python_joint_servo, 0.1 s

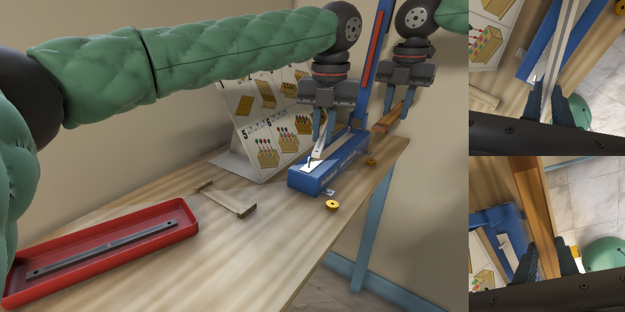R joints 109 42 -108 88 103 -85 93, 876 -269 140, 0 0 -100, -77 -64 0, 27. L joints 95 22 -87 91 94 -94 38, 801 -49 132, -1 0 -100, -53 -85 0, 15. Torso joints 454. Camera 304 197 369, 88 -10 -47, -13 -99 -5
right.servo_j([1.897, 0.741, -1.882, 1.539, 1.803, -1.484, 1.626])
right.gripper.move(0.027)
left.servo_j([1.651, 0.377, -1.520, 1.593, 1.643, -1.647, 0.663])
left.gripper.move(0.015)
torso.move(0.454)

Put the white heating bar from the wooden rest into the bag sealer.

right.servo_j([1.896, 0.741, -1.882, 1.540, 1.803, -1.483, 1.627])
right.gripper.move(0.000)
left.servo_j([1.640, 0.316, -1.531, 1.480, 1.624, -1.629, 0.355])
left.gripper.move(0.000)
torso.move(0.455)
